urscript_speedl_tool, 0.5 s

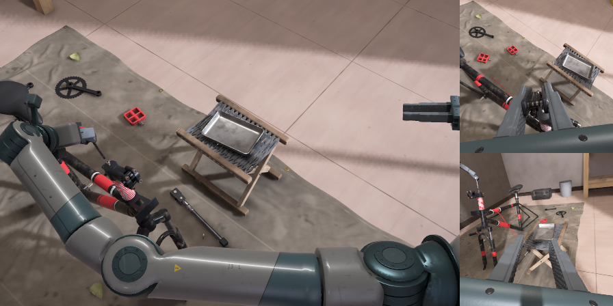R 533 1010 878, -94 26 23, 31 33 89, 45. L -359 885 690, 16 73 66, 96 -27 6, 28. Camera 1596, 1 81 58, 100 -1 0

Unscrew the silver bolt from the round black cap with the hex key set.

speedl(in_tool([0.000, 0.000, 0.000, 0.00, 0.00, 0.00]), a=5) # right
rq_move(166) # right
speedl(in_tool([-0.001, 0.001, 0.002, -0.05, 0.01, 0.04]), a=5) # left
rq_move(255) # left
